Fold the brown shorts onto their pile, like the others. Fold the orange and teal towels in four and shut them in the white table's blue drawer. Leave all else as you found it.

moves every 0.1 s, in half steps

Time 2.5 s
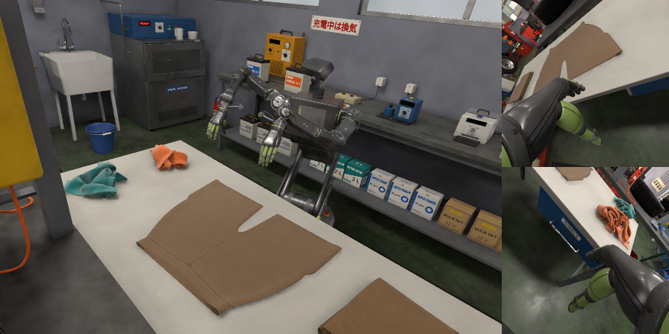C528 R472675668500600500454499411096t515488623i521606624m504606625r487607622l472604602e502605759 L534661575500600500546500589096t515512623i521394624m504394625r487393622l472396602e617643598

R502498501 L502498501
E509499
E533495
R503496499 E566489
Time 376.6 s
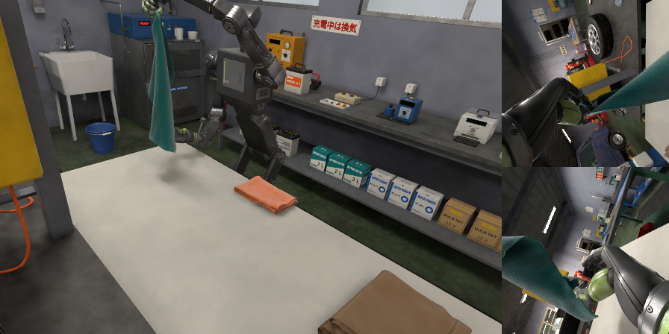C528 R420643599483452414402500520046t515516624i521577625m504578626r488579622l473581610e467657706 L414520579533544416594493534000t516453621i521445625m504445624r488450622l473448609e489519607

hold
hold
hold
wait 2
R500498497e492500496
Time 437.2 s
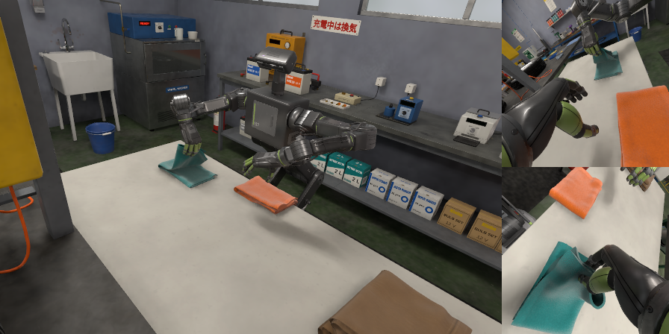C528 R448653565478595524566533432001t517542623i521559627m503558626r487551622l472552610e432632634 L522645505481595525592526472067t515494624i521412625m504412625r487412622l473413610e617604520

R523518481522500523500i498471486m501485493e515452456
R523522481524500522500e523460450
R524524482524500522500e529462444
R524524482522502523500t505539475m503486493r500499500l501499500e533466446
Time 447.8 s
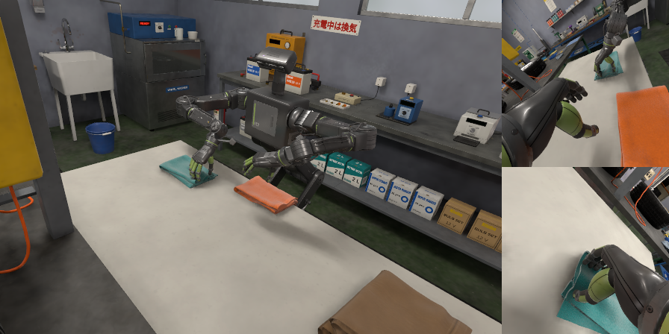C528 R463677555499600499438498421059t515510625i521584626m504585626r487585622l472587609e430625635 L522645505481595524592526472067t515494624i521412625m504412625r487412622l473413610e617604520

R498496501
R500492503
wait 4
Rt500497500i500502500m501502500r500502500l500501500
R501500504
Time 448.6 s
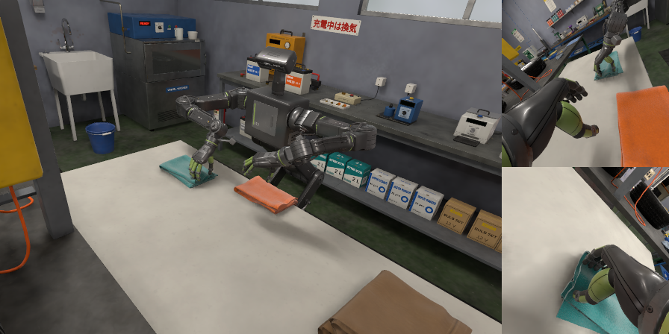C528 R463677555499600499438499421061t515509625i521585626m504585625r487585622l472587609e430625635 L522645505481595525592526472067t515494624i521412625m504412625r487412622l473413610e617604520

R502500506t500494499i500504499m501505499r500504500l501501500
R504500505m500505499
R504500505t500493500i500504500m500506500r500504500l500505499
R504500507t501494500m500505500
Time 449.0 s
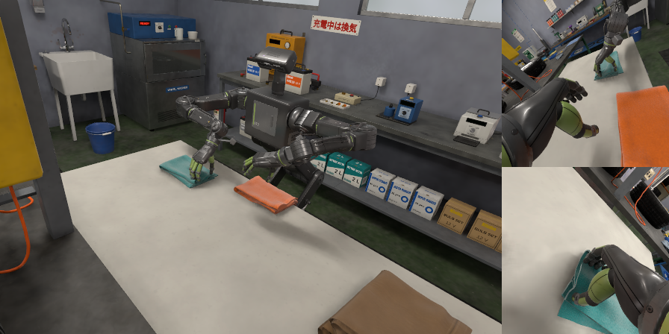C528 R464677556499600499438499421071t515503624i521589625m505590625r487589622l473590609e430625635 L522645505481595525592526472067t515494624i521412625m504412625r487412622l473413610e617604520

Rt501494500i500504500m500506500r500504500l499504499
R502500506m499505500l500502499
R502500506t500495500i499504500m499506500r500504500l500503499
R502500506
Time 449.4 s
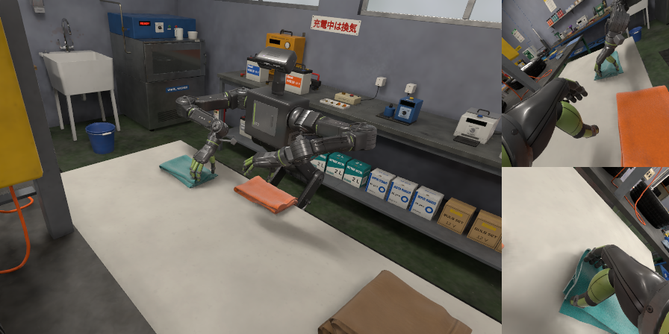C528 R464677556499600499438498421082t516497624i521593625m504596625r487594622l473593608e430625635 L522645505481595525592526472067t515494624i521412625m504412625r487412622l473413610e617604520

R502500506t500497500i500503500m500505500r500503500l500505498
R502500506t500501500i500502500l500503499
R502500506t499500500i500504500m500505500r500504500l500503499
R502500506i500504500
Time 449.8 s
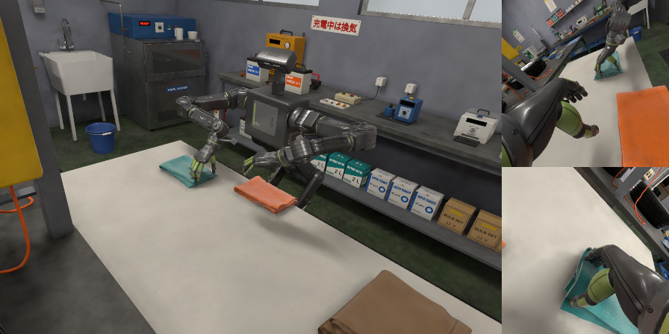C528 R465678557499600499438498421088t515495624i521597625m504600625r487597622l472598606e430625635 L522645505481595525592526472067t515494624i521412625m504412625r487412622l473413610e617604520

R502500506t500497500i500505500m500505500r500504500l500503499
R502500506t500498500
R502500506i500502499m500502500
Ri500501500m500500501
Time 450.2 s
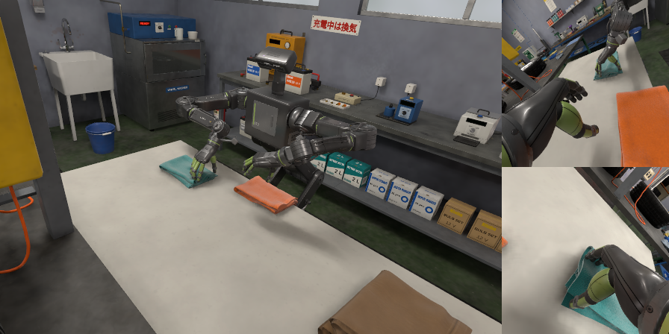C528 R465678558499600498438498421095t515493624i521602625m504605625r487601622l472600604e430626635 L522645505481595525592526472067t515494624i521412625m504412625r487412622l473413610e617604520

R501502502m500499501
Ri500499500m500498500
Ri500498500m500497500
R500498503m500497500
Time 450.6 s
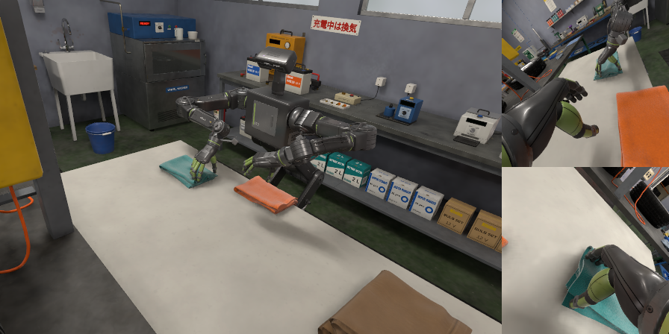C528 R466678558499600498438498421095t515493624i521602625m504604625r487601622l472601604e430626635 L522645505481595525592526472067t515494624i521412625m504412625r487412622l473413610e617604520

Ri500499500m500497500
Ri500499500m501496500
Ri500499501
R500494503i500498501m500496501r500499500
R500480503t500501500
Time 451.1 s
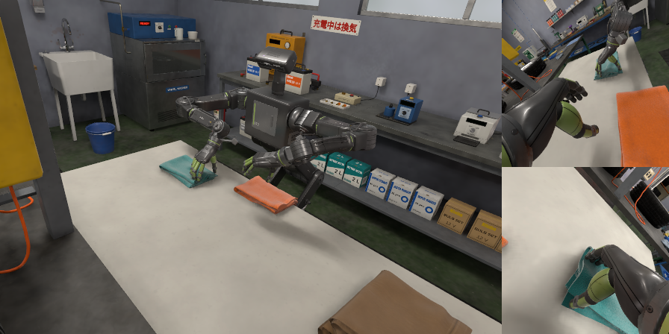C528 R465678558499600499438498421093t515493624i521601626m504601625r487601622l472601604e430626635 L522645505481595525592526472067t515494624i521412625m504412625r487412622l473413610e617604520

R498466504t500504501i500499500m500498501r500495500l500496502
R497458505t500512502i500497501m500498500r500495500
R489458509500498500500t501520502i500492502m500496500r500496500l500496502
R474466516501494502500t501528500i500486502m500493500
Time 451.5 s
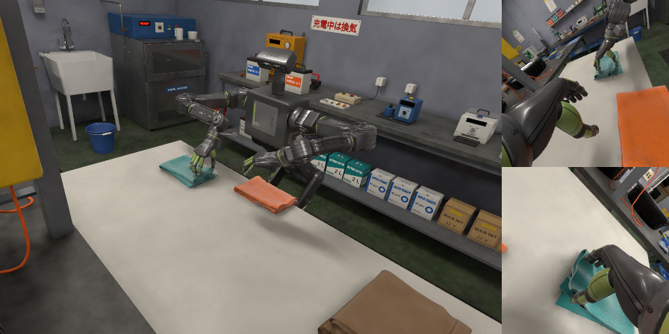C528 R464670559499600499439499421076t515505626i521596627m504597626r487596622l472597606e429622637 L522645505481595525592526472067t515494624i521412625m504412625r487412622l473413610e617604520

R458474522500490500500t500492498i500504498m500499499r500501500l500501500
R444480526502490499500i500506497
R435486531502490499500t499488499i500508498m500500499r500499500l500499500
R433492532500492500500t500498500i500501500m500499501e484492568
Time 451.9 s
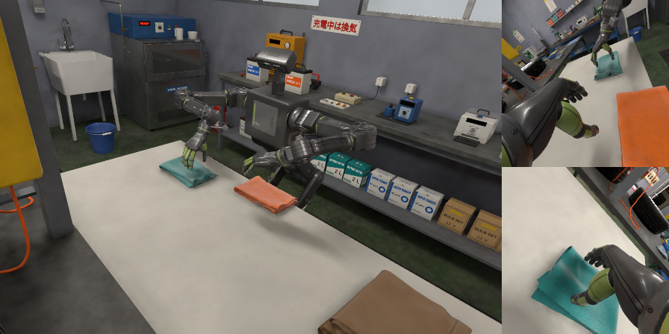C528 R453666564499600500445500417080t515500625i521597625m504595625r487596622l473595607e425620650 L522645505481595525592526472067t515494624i521412625m504412625r487412622l473413610e617604520

R437496534500492500500t500501500i500499500m500499501r500494500l500497501
R444502533500492500500t500506500i500495500m500498500r500499500l499502499
R449510532500494500500t500499500r500499500l499503499
R453518531500496500500t500508500i500496501m500496500r500501500
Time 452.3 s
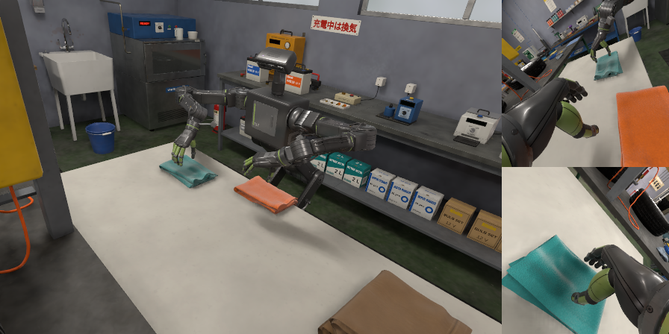C528 R440666571500600500450500414074t515504625i521593626m504593625r487593622l473591608e423620663 L522645505481595525592526472067t515494624i521412625m504412625r487412622l473413610e617604520

R461518528500496500500t500497499i500499500m500499500
R471516524
R479512518500498500500
Rt500498500
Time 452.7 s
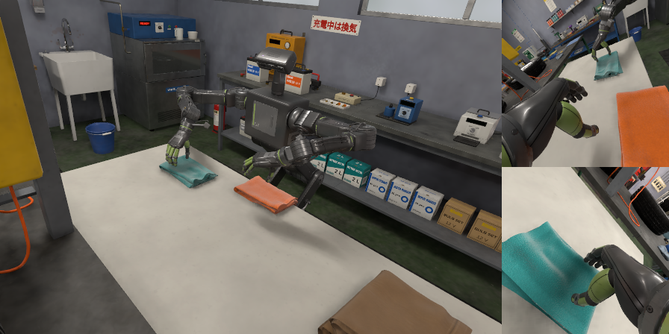C528 R433670576500600500452500412075t515502624i521592626m504592625r487593622l472594607e423622671 L522645505481595525592526472067t515494624i521412625m504412625r487412622l473413610e617604520

Rr500499500
hold
hold
hold
R500498503 L504498502
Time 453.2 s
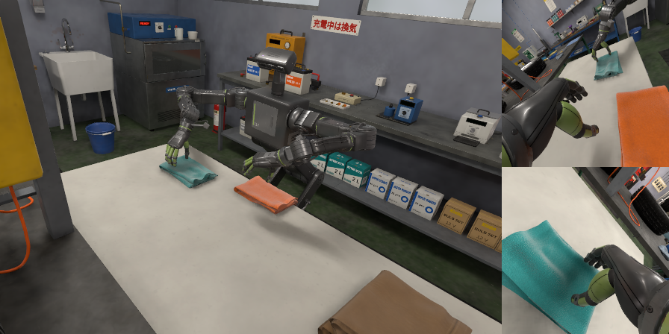C528 R433671576500600500452500412075t515501624i521592626m504592625r487592622l472594607e423622671 L522645505481595525592526472067t515494624i521412625m504412625r487412622l473413610e617604520

L509498498498498501500
L515496493498496501500
L521496490498494501500e515502508
L524498488498492501500e520504512
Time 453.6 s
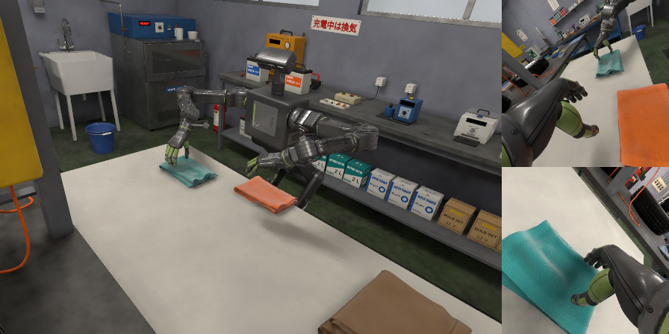C528 R433671576500600500452500412075t515501624i521592626m504592625r487592622l472594607e423622671 L525645503479595523593526474067t515494624i521412625m504412625r487412622l473413610e620605521

L528498487497492503500e523514512
L533500486498492504500e528522515
L534502487498492504500e530526517
L531506490499492506500e527530517
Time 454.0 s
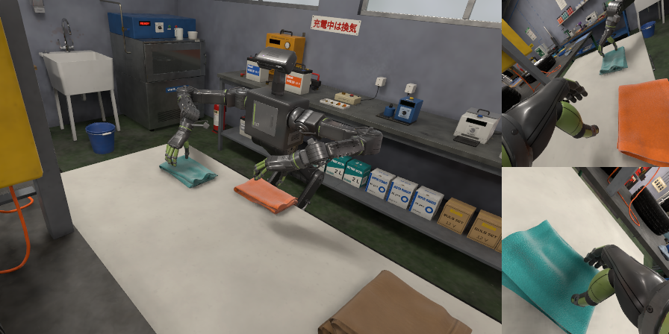C528 R433670576500600500452500412075t515501624i521592626m504592625r487592622l472594607e423622671 L532646499474595520594529480067t515494624i521412625m504412625r487412622l473413610e626610524

L528508493502492506500e524536516
L523512496504492507500e523546515
L516514500502494509500e517546514
L507516505502498509500
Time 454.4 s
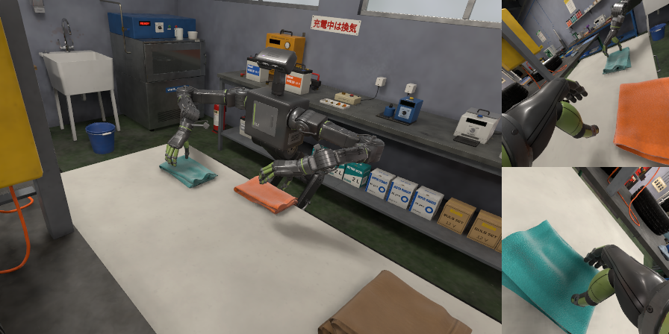C528 R433671576500600500452500412075t515501624i521592626m504592625r487592622l472594607e423622671 L536649498467592521592536486067t515494624i521412625m504412625r487412622l473413610e631619528

L498518510503502510500
L484518516505504512500
L473516520503506510500
L462512526503508510500
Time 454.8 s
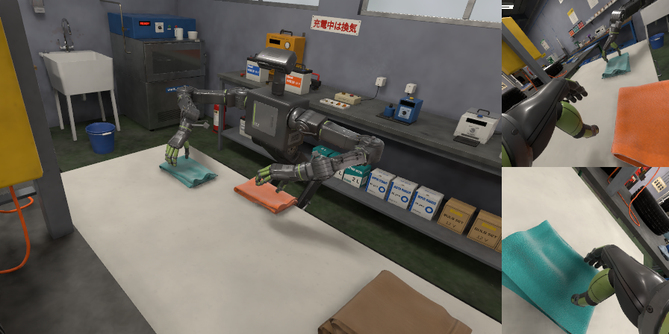C528 R433670576500600500452500412075t515501624i521592626m504592625r487592622l472594607e423622671 L532653502461589525589544484067t515494624i521412625m504412625r487412622l473413610e631620527

L455508530502512512500
L449504532501514510500
L444500536499514511500e461474475
L441496539498516510500
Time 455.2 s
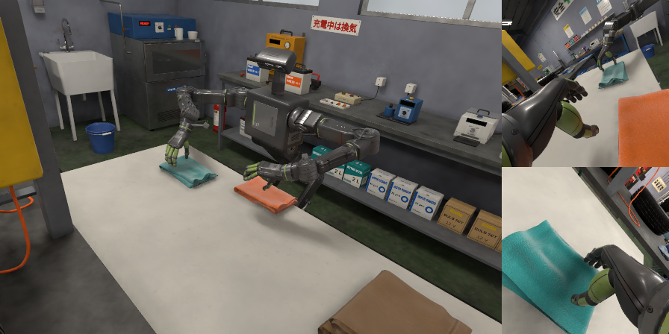C528 R433670576500600500452500412075t515501624i521592626m504592625r487592622l472594607e423622671 L520654509457585530583550475067t515494624i521412625m504412625r487412622l473413610e623610522

L444492542496518508500e462512477
L447488542495518507500e462508477
L451486541495516507500e465504480
L455486537494514505500e465494483
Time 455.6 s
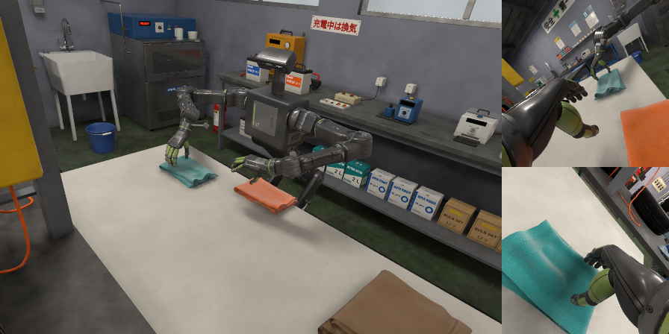C528 R433671576500600500452500412075t515501624i521592626m504592625r487592622l472594607e423622671 L508652517457585532576553462067t515494624i521412625m504412625r487412622l473413610e615612517

L463486534494512505500
L469486528495512504500
Re500494500 L477488522495510504500
L486492517497506503500
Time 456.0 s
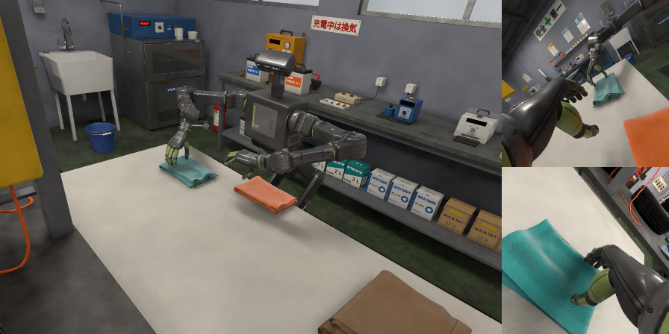C528 R433671576500600500452500412075t515501624i521592626m504592625r487592622l472594607e423622671 L502649522458585532572553454067t515494624i521412625m504412625r487412622l473413610e608612515

L491490511
L497498505500502500500
hold
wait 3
L500498503
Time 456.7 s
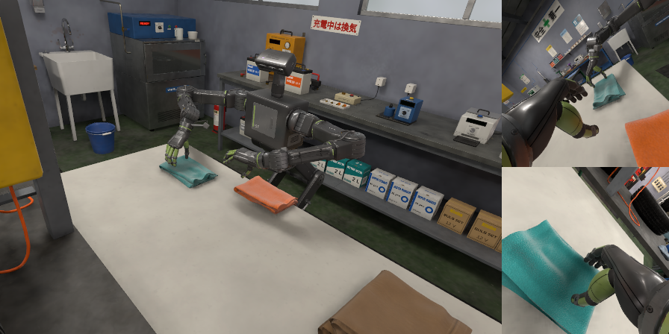C528 R433671576500600500452500412075t515501624i521592626m504592625r487592622l472594607e423621671 L501649523458585532571553453067t515494624i521412625m504412625r487412622l473413610e607611514

L497498505
L495498509
L496498508
hold
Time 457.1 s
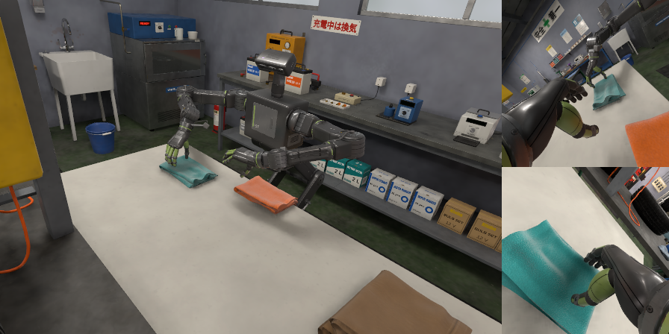C528 R433671576500600500452500412075t515501624i521592626m504592625r487592622l472594607e423621671 L500649524458585532571553453067t515494624i521412625m504412625r487412622l473413610e606611514

hold
hold
L494502508500502503500
L480512519504508507500
L466522534507512512500
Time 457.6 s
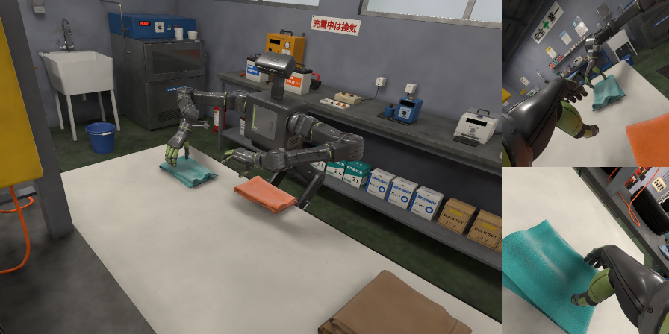C528 R433671576500600500452500412075t515501624i521592626m504592625r487592622l472594607e423624671 L498651526458585533570553452067t515494624i521412625m504412625r487412622l473413610e605614513

L454526541510516518500
L452532540515516521500
L462528529519516523500
L477518514
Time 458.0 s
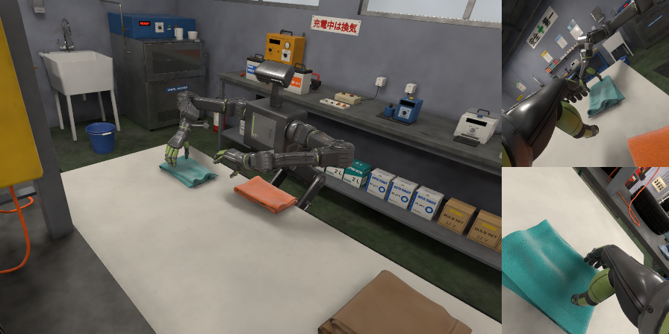C528 R433671576500600500452500412075t515501624i521592626m504592625r487592622l472594607e423630671 L490656535457584532566554447067t515494624i521412625m504412625r487412622l473413610e598621512

hold
hold
Re498406504
R501498502e497394505
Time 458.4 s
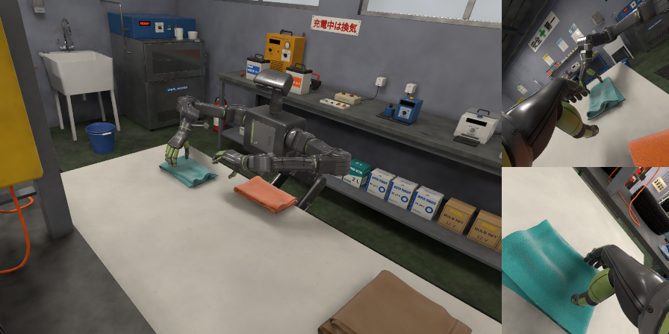C528 R433671576500600500452500412075t515501624i521592626m504592625r487592622l472594607e424635670 L489657535455583534564556447067t515494624i521412625m504412625r487412622l473413610e597629512

Re497390505
Re498392507
Re498392507
Re498494501
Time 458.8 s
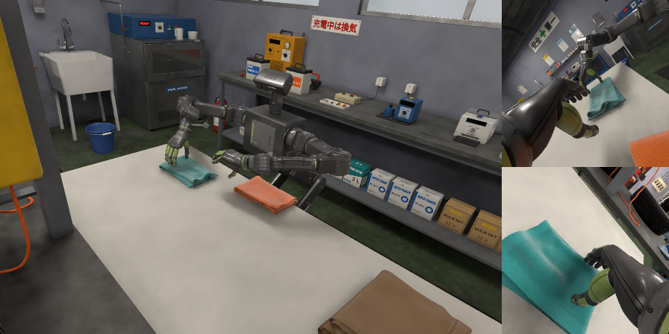C528 R433670576500600500452500412075t515501624i521592626m504592625r487592622l472594607e424635670 L489657535455583534564556447067t515494624i521412625m504412625r487412622l473413610e597629512

Re498490501
R501494502e499502498 L501494502500500500500
R501484502e499496498 L501486502e500488500
R500474500e500478500 L501472502e500474500
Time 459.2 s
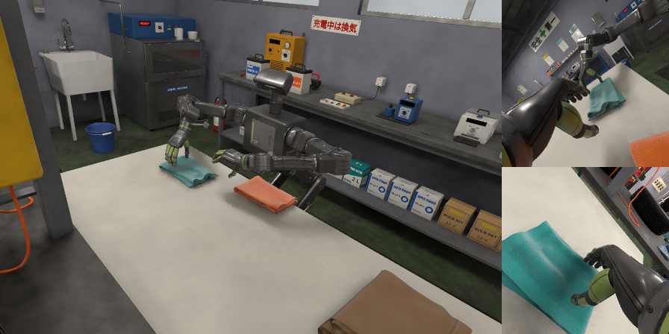C528 R433669576500600500452500412075t515501624i521592626m504592625r487592622l472594607e424634670 L489655535455583534564556447067t515494624i521412625m504412625r487412622l473413610e597628512

R500460500e500462500 L501460502e500462500
R501450502e500456500 L500450503e500454500
R500444503e500452500 L500444503e498452501
R500450503e500456500 L501450502e500456500
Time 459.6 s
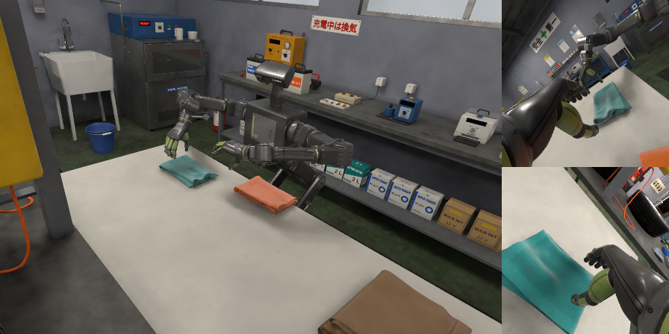C528 R433659576500600500452500412075t515501624i521592626m504592625r487592622l472594607e424624670 L489645535455583534564556448067t515494624i521412625m504412625r487412622l473413610e597618512

R501456502e500458500 L501454502e500458500
R501460502e500460500 L501458502e500460500
R501460502e500462500 L501460502e500460500
R503460503e500460500 L501460502e500460500
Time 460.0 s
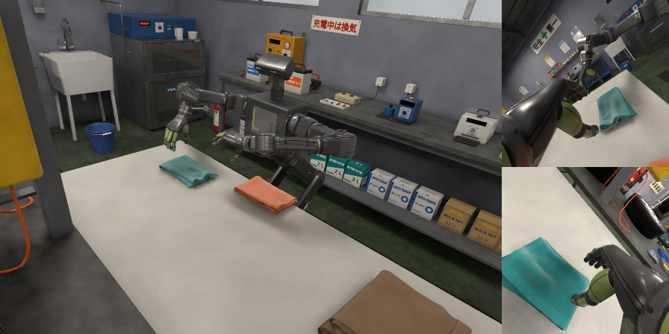C528 R433650576500600500452500412075t515501624i521592626m504592625r487592622l472594607e424615670 L489636535455583534564556447067t515494624i521412625m504412625r487412622l473413610e597609512

R503458503e500458500 L501458502e499460498
R500456503e500458500 L501456502e499458498
R500460503e500460500 L501462502e499458498
R501472502e500468500 L500474503e499466498
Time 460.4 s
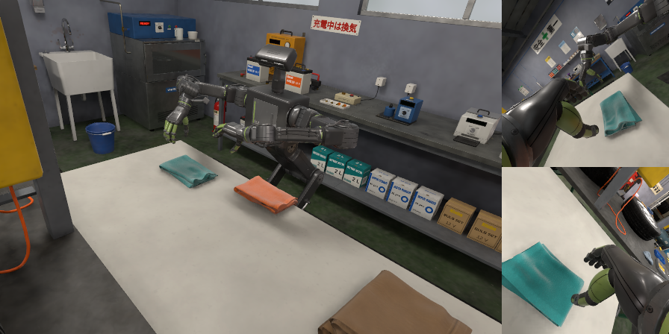C528 R433641576500600500452500412075t515501624i521592626m504592625r487592622l472594607e424606670 L489627535455583534564556447067t515494624i521412625m504412625r487412622l473413610e597600512

L500488503
hold
hold
hold
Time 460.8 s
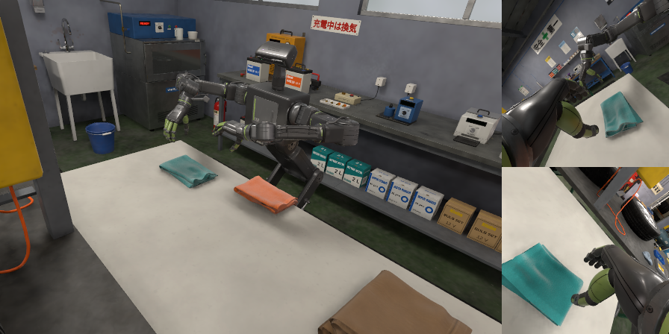C528 R433640576500600500452500412075t515501624i521592626m504592625r487592622l472594607e424604670 L489626535455583534564556447067t515494624i521412625m504412625r487412622l473413610e597598512

hold
L501496502
B500493500
B500481501
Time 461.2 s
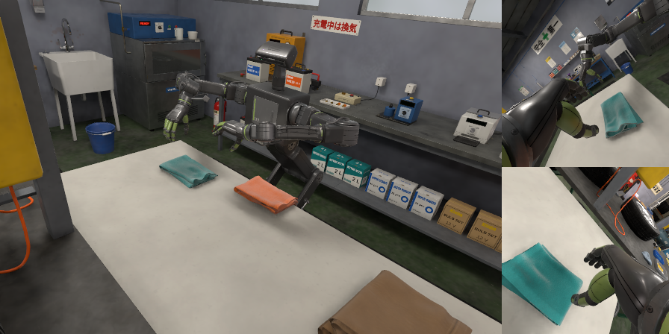C528 R433639577499600500452500412075t515501624i521592626m504592625r487592622l472594607e423604671 L488626535455582534564557448067t515494624i521412625m504412625r487412622l473413610e596598512

B500467502
B500456502
B500447502
R498498504 B500443502
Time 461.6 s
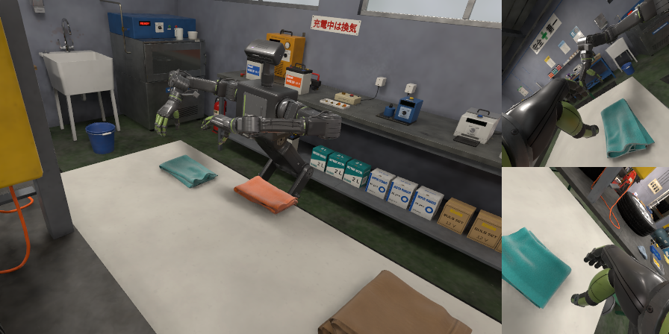C528 R418640592500600500452500412075t515501624i521592626m504592625r487592622l472594607e410604684 L473625551455583534564556448067t515494624i521412625m504412625r487412622l473413610e584597526

B500444502
B500449502
B500457502
B500468502
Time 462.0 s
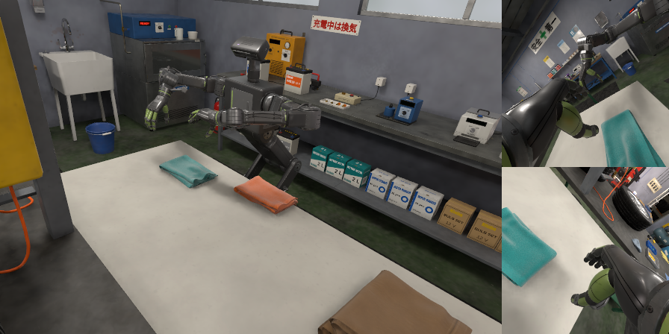C528 R403640607500600500453500412075t515501624i521592626m504592625r487592622l472594607e394604699 L459625566455583533565556448067t515494624i521412625m504412625r487412622l473413610e569598542

B500482501
hold
hold
hold
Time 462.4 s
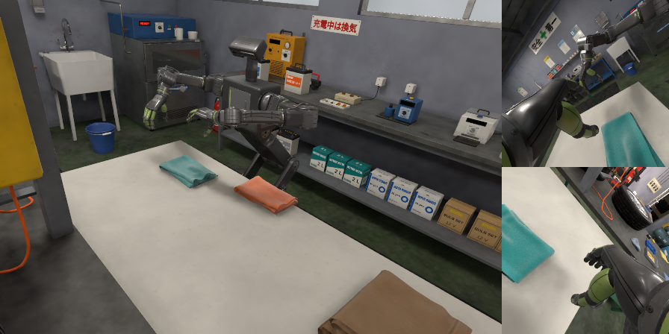C528 R402639607500600500453500412075t515501624i521592626m504592625r487592622l472594607e391604701 L458626567455583534565556449067t515494624i521412625m504412625r487412622l473413610e567598546

hold
hold
hold
hold
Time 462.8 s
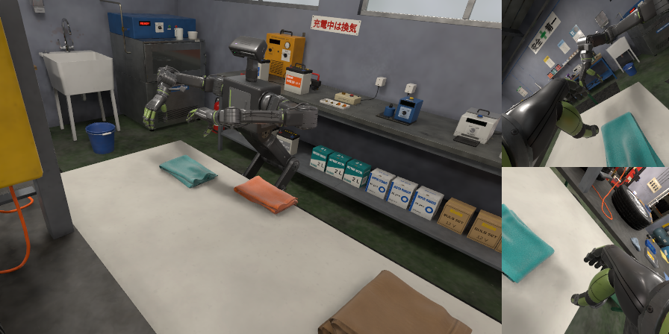C528 R401639608500600500453500412075t515501624i521592626m504592625r487592622l472594607e391604702 L457625568455583533565556448067t515494624i521412625m504412625r487412622l473413610e566598546

hold
hold
L513500494500494500500t500499500i500501500l499497499
L523506484502486499500r500501500l499498499
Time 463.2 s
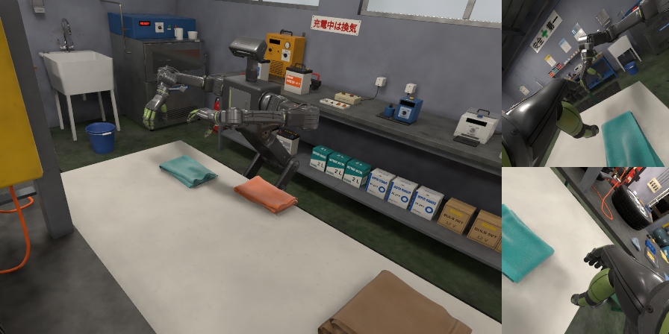C528 R401639608500600500453500412075t515501624i521592626m504592625r487592622l472594607e391604702 L459626566454583532566556451067t515494624i521413625m504412625r487412622l473413610e568598546

L531514475504482499500t501493500i500504500m500502500
L539520468507478499500t500498500i500502500r500502500l499499499
L543524465507476499500t501489500i499506500m500504500r500502500e558516520
L545528463506472501500t500501500i499500500m501500500r500503500l499499499e556512524
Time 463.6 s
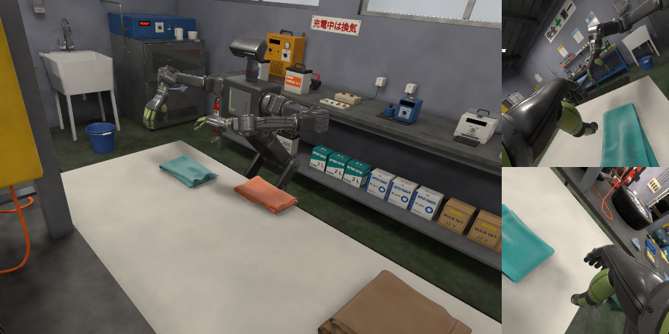C528 R402639608500600500453500412075t515501624i521592626m504592625r487592622l472594607e391604702 L467631558449581528574558466056t515487625i521417625m504415625r487414622l473416611e579602549

L545530466506472501500t500495500i500503500m500502500l499498499e558516527
L546532468507472499500t500502500i501500500m500502500r500503500l499499499e554524528
L543534468507472499500t500501500l499498498e554524531
L542534469507472499500t500501500m501500500r500502500
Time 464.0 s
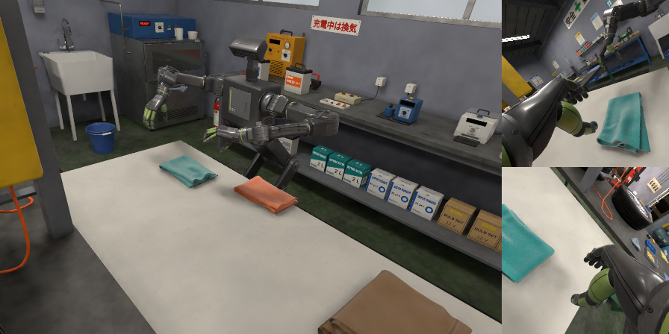C528 R402639608500600500453500412075t515501624i521592626m504592625r487592622l472594607e391604702 L477639551444580520579559486056t515488625i521418625m504417625r487417622l473417610e592606556

L540536473506472501500t500495500i500503500m500501500l500500498
L539542476504474502500t500498500m500503500r500503500l500501499
Re499500498 L539546476504474502500t500488498i499507499m500504499r500502500l500502500e540552537
L536548478506474501500t499500500i500502500m500504500r500503500l500502500e538562541
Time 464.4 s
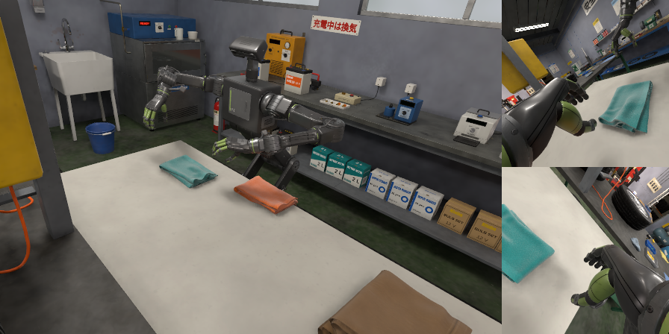C528 R402639608500600500453500412075t515501624i521592626m504592625r487592622l472594607e391604702 L486649544439579512579561505044t515480624i521423625m504420625r487420622l472418609e602616564

L533544481505476503500t500494499i500504500m500502500
L530542486505478503500t500504500i500499500m500501500l500502500
L524538491504482502500t500503500i500499500m500501500
L516526492501486502500
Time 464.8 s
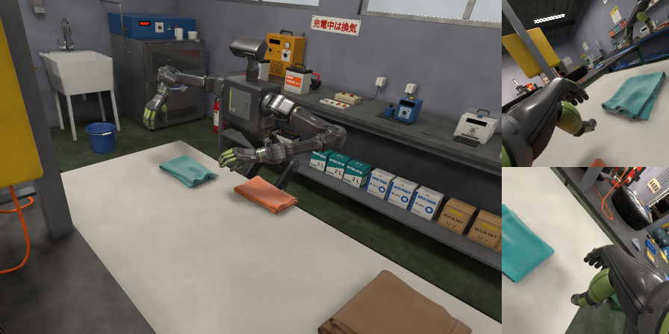C528 R402639608500600500453500412075t515501624i521592626m504592625r487592622l472594607e391604702 L491658541436577505576562520046t515483624i521423625m504422625r487421622l473420609e607627572

L509514495
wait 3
L500498503
hold
L503498500
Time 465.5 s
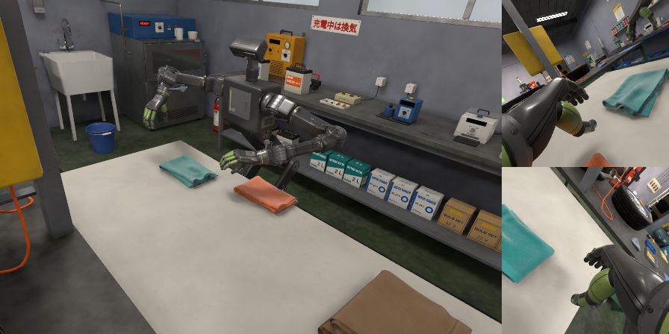C528 R402639608500600500453500412075t515501624i521592626m504592625r487592622l472594607e391604702 L492659540436577504576562521046t515484624i521422625m504422625r487421622l473420609e608628573

L505498496
L505498496
hold
hold
